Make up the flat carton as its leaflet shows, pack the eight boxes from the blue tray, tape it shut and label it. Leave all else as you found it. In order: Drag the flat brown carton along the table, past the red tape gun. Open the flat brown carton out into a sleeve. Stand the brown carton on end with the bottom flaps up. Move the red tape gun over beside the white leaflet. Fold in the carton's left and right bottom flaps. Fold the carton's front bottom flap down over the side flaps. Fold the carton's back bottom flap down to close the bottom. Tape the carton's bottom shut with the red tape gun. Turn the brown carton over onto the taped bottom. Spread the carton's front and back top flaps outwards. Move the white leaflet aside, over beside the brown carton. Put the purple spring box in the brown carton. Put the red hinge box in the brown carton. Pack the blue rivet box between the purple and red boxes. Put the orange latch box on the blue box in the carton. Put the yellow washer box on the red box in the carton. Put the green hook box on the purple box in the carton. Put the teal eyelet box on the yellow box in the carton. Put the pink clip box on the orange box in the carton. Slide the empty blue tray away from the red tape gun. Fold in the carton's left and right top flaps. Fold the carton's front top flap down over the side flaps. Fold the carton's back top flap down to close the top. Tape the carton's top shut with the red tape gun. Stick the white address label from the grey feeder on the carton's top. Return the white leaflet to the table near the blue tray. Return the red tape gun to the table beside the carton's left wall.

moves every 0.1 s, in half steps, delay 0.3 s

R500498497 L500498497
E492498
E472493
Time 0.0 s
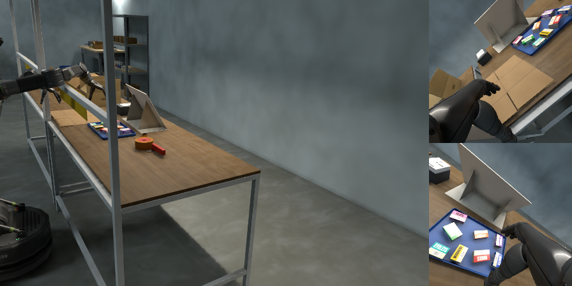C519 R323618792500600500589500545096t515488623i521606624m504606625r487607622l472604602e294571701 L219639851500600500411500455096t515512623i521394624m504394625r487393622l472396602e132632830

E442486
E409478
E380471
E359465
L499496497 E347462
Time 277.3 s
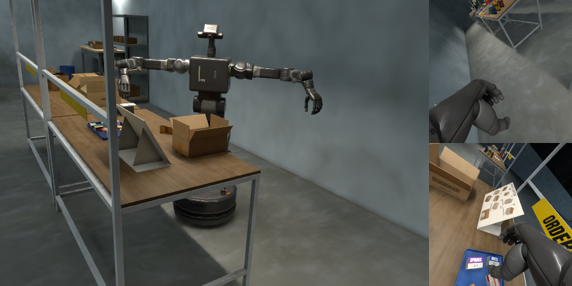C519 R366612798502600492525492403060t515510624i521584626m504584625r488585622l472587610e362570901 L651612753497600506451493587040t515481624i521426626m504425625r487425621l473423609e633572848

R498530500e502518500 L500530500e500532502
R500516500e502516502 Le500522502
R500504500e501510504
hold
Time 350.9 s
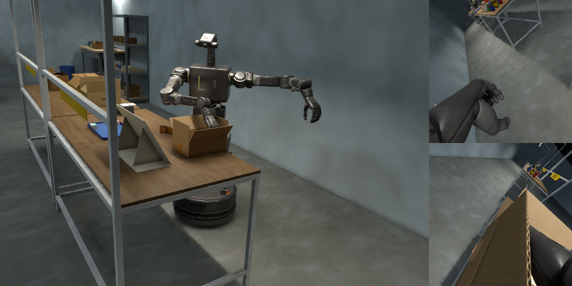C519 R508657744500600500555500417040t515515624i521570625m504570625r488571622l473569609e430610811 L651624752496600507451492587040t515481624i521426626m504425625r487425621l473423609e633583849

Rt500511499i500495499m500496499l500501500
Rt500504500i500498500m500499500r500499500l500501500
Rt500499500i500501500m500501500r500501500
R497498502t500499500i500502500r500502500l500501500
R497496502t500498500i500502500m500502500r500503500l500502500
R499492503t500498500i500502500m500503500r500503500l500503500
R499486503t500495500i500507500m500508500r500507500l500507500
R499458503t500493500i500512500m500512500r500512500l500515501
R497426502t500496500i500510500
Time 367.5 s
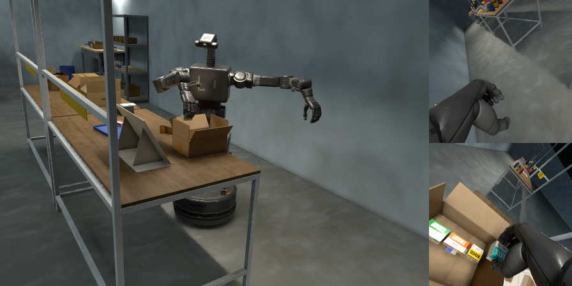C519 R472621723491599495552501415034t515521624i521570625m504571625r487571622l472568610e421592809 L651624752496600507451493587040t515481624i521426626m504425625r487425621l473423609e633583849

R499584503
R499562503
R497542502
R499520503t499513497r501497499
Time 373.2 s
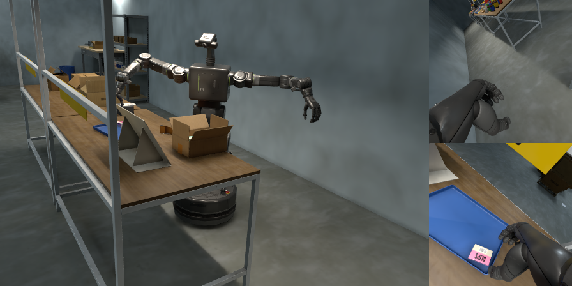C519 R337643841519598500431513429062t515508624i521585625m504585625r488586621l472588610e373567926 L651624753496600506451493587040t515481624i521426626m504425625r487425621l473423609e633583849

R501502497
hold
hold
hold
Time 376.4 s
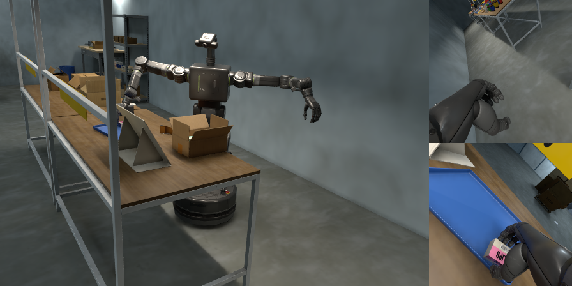C519 R347666835500600501440501420054t513510624i521580625m504580625r488580621l473584611e368573919 L651624753496600506451493587040t515481624i521426626m504425625r487425621l473423609e633583848

Ri500495500m500495500r500495500
Ri500495500m500495500r500496500
Ri500495500m500495500r500496500
Ri500494500m500495500r500496500
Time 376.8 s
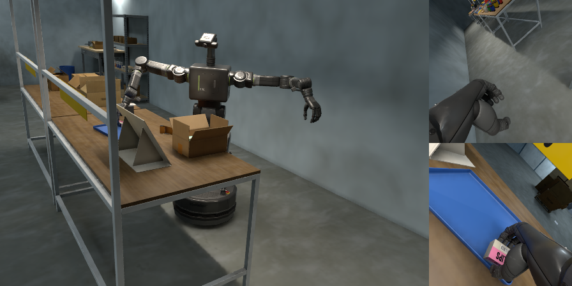C519 R347666835500600501440501420047t512511624i521573626m504574625r488573621l473590609e368573919 L651624753496600506451493587040t515481624i521426626m504425625r487425621l473423609e633583848

Rt503501500i500494500m500495500r500496500
Rt503505500i500498500m500500499r500494500l500499500
Rt503510499i500497499m500500499
Rt502516499i500496498m500499499r500499500l500499500
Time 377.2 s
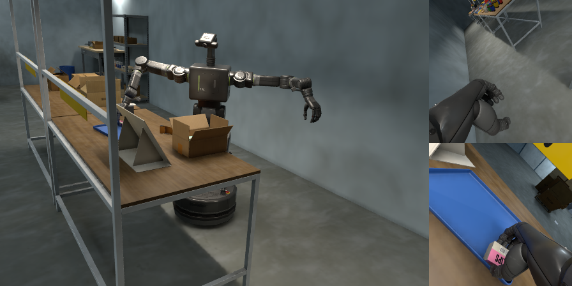C519 R347666835500600501440501420042t512511624i521568626m504568626r488568621l473590609e368573919 L651624753496600506451493587040t515481624i521426626m504425625r487425621l473423609e633583848

Rt502516499i500495498m500498499r500498499l500498500
Rt502517498i500494498m500497499
Rt502516499r500498499
Rl500499500
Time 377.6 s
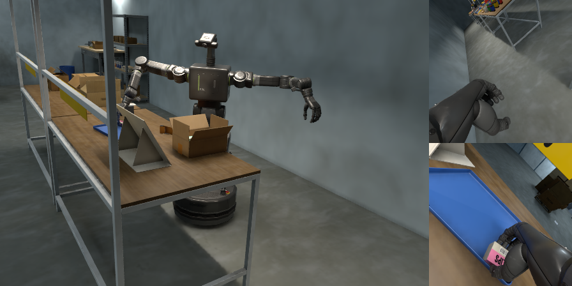C519 R346666835500600501440501420041t513511624i521566626m504567625r488565622l473589609e368573919 L651624753496600506451493587040t515481624i521426626m504425625r487425621l473423609e633583848

Rl500499500
R493504497m500497500r500499500l500499500
R479474492e504496507
R462440481498498501500e506488510
R475422459498494501500t500515498i500493499r500498499l500499500
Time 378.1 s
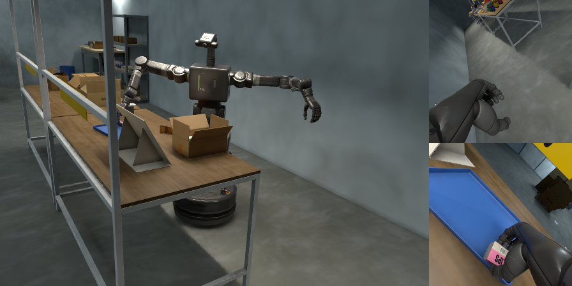C519 R347666835500600501440501420040t513512624i521566625m504567625r488566621l473586609e368573919 L651624753496600506451493587040t515481624i521426626m504425625r487425621l473423609e633583848

R505428440498488501500
R533442421500482500500
R548452410500478500500
R557460406500478500500t499514498m500496498l500499500
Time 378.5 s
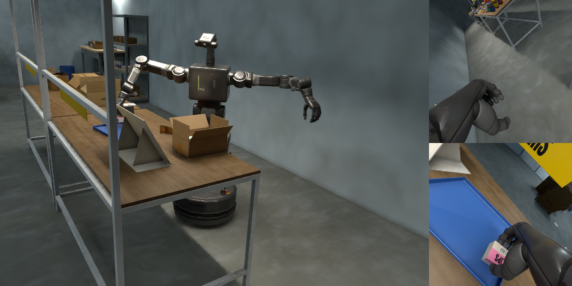C519 R342655830500600500442500418039t514513624i521567626m504567625r487566622l473585609e369572920 L651624753497600506451493587040t515481624i521426626m504425625r487425621l473423609e633583849

R561464408500480500500
R567464411500480500500
R571464414500480500500
R574464419500482500500
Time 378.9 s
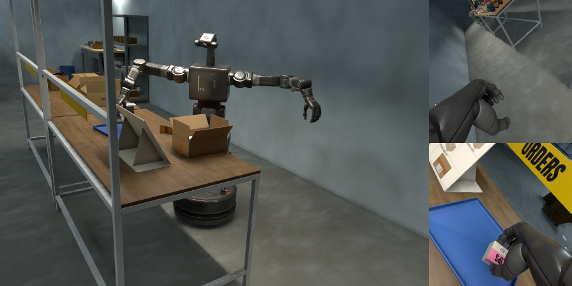C519 R352646812500600500455500411039t514513624i521567626m504567625r487566621l473584609e365577912 L651624753497600506451493587040t515481624i521426626m504425625r487425621l473423609e633583849

R579466423500482500500
R582466428499482498500
R587468432499482498500
R590466437500482500500
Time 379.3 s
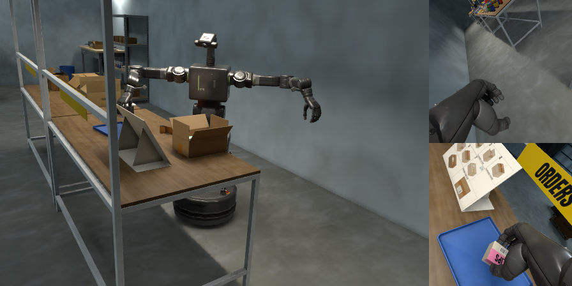C519 R367639796500600500467500406039t513513624i521567626m504567625r487566621l473584609e362585898 L651624753497600506451493587040t515481624i521426626m504425625r487425621l473423609e633583849

R594468442500482500500e509522415
R595466448500482500500t498515498l500499500
R600466452500482500500
R602466460500482500500
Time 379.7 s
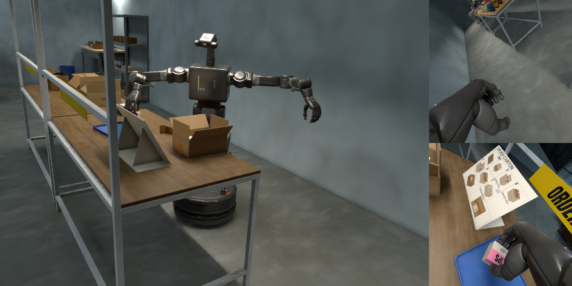C519 R385632782500600500479500402039t513513624i521567626m504567625r487566621l473584609e362593882 L651624753497600506451493587040t515481624i521426626m504425625r487425621l473423609e633583849

R603464465499482498500
R604464471499480498500
R606466477500480500500
R609468482500478500500e537492423
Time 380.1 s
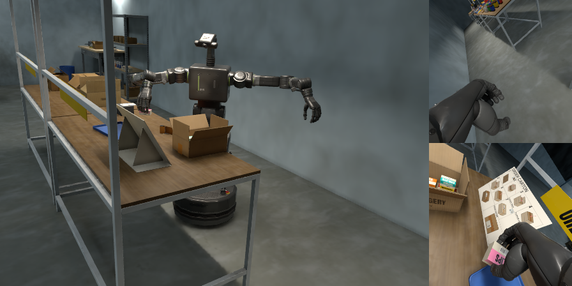C519 R405626773500600501492501400039t512513624i521567626m504567625r487567621l473583609e365596864 L651624753497600507451493587040t515481624i521426626m504425625r487425621l473423609e633583849

R608472488500478500500e539488429
R604474490499478498500
R602478486499478498500
R596480469500478500500t501514499l500499500
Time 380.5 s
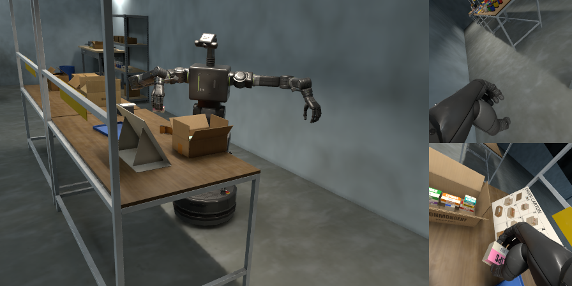C519 R427619768500600500506500400039t512513624i521567626m504567625r487567621l473583609e372596848 L651624753496600507451493587040t515481624i521426626m504425625r487425621l473423609e633583849

R593484449500478500500
R593492438500476500500
R590504437499478498500
R590518437499478498500
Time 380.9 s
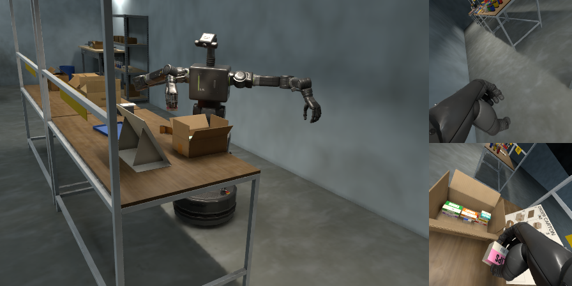C519 R448615763500600500521500402039t512513624i521567626m504567625r487567621l473582609e382595834 L651624753497600507451493587040t515481624i521426626m504425625r487425621l473423609e633583849

R585532440497478499500e576504448
R584542441497478499500
R582548442497480499500
R582550442499480498500
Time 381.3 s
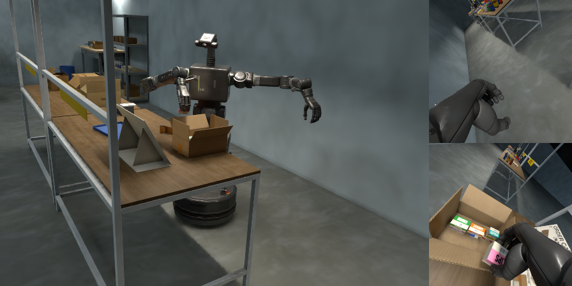C519 R466617750500600501537501407039t512513624i521567626m504567625r487567621l473582609e397594820 L651624752496600507451493587040t515481624i521426626m504425625r487425621l473423609e633583849

R577556446497480499500
R561572458497484499500
R540590470497490499500
R517594485
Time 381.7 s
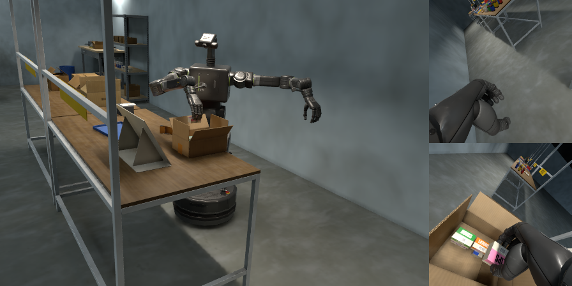C519 R484627738500600501550501413039t512513624i521567626m504567625r487567621l473582609e413597812 L651624752497600507451493587040t515481624i521426626m504425625r487425621l473423609e633583849

R502584496
R497564502e504526507
R498542504500500500500
R497520502
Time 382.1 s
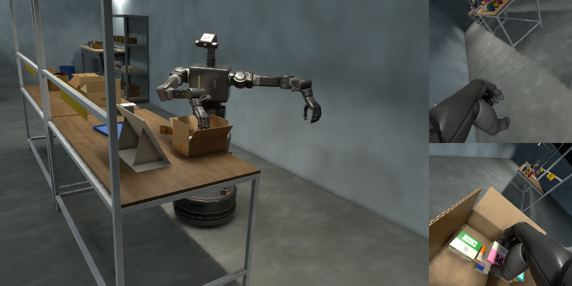C519 R491644732500600500555500417039t512513624i521567626m504567625r487567621l473582609e425604810 L651624752496600507451493587040t515481624i521426626m504425625r487425621l473423609e633583849

hold
hold
hold
hold
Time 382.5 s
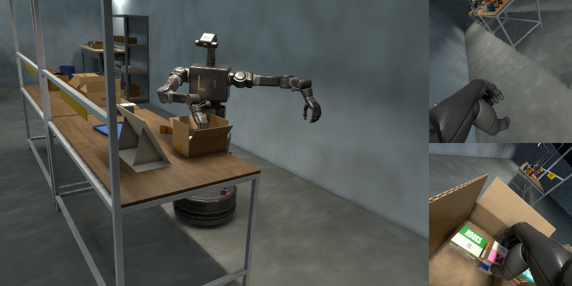C519 R491651732500600500555500417039t512513624i521567626m504567625r487567621l473582609e425607811 L651624753496600506451493587040t515481624i521426626m504425625r487425621l473423609e633583849

Rt500508500i500496499m500498500r500499500l500499500
R496506505t500501500i500500501m500500501r500500501l500501500
Rt500499500i500501500m500501500r500501500
R497502502t500499500i500502500m500502500r500502500l500502500
R497496502t500498500i500502499m500502499r500502499l500503500
R498486504t500497500i500503500m500503500r500503500l500503500
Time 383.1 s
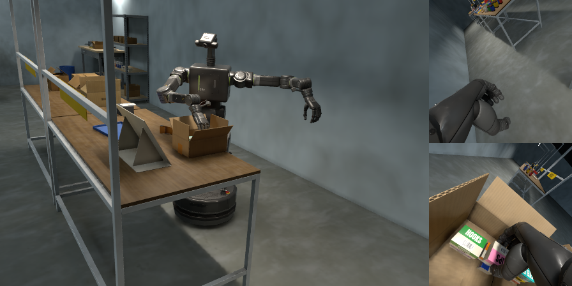C519 R491651733500600500555500417041t512512625i521568626m504568625r487567622l473582609e425608811 L651624753496600507451493587040t515481624i521426626m504425625r487425621l473423609e633583849

R498456504t501493500i500512500m500512500r500512500l500507500
R496426505500502500500t502494500i500515500m500514501r500513500l500506499
R477412516500510500500t502498500r500512500l500503500
R453414531500518500500t502502500
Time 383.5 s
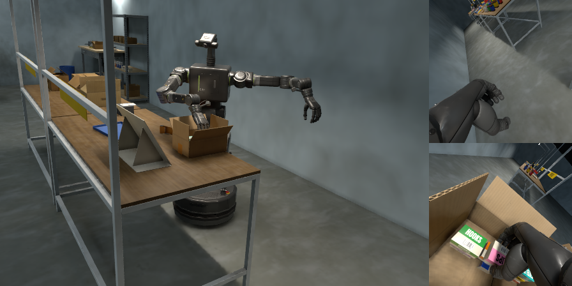C519 R491650733500600500555500417047t512509625i521571626m504571625r487570621l472586609e425608811 L651624752496600507451493587040t515481624i521426626m504425625r487425621l473423609e633583849

R430426546502526499500t501504500m500502500r500503500l500498501
R418436553502532499500t501504500l500497501e421474525
R411444557504534500500l500499500e422474529
R410448560504536500500
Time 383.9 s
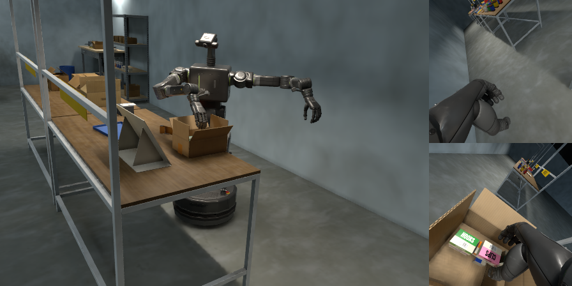C519 R485634736500600500548500412063t514506625i521584626m504583626r487584622l472591609e419602811 L651624752496600507451492587040t515481624i521426626m504425625r487425621l473423609e633583849

R410454563504536500500
R407464562503536501500l500498500
R403478564504538500500
R402492565504540500500
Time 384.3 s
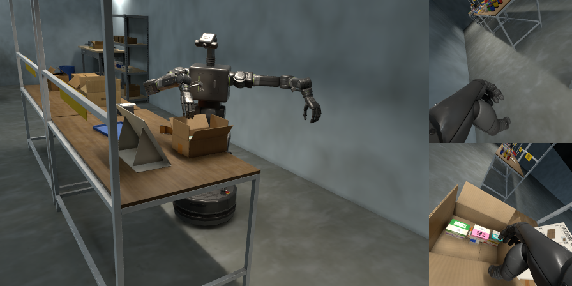C519 R468623748501600502526501403060t515509625i521585626m504584626r487585621l472589609e403597817 L651624753496600507451492587040t515481624i521426626m504425625r487425621l473423609e633583849

R401504564504540500500e435498559
R399514558504538500500e439498561
R400520543504538500500
R397526528504538500500
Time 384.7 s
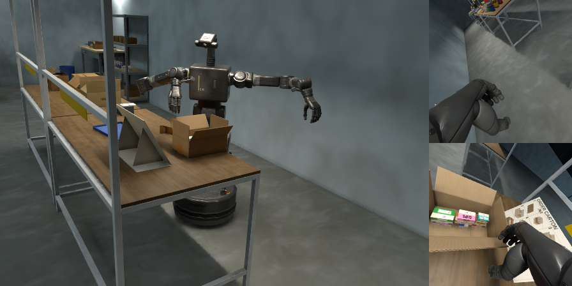C519 R449619760502600503500503400060t515509625i521585626m504584626r487585621l472587609e389596827 L651624753496600507451493587040t515481624i521426626m504425625r487425621l473423609e633583849

R394530518504538500500 L498496501
R391536518503538501500
R392540522503536501500
R395544527503536501500
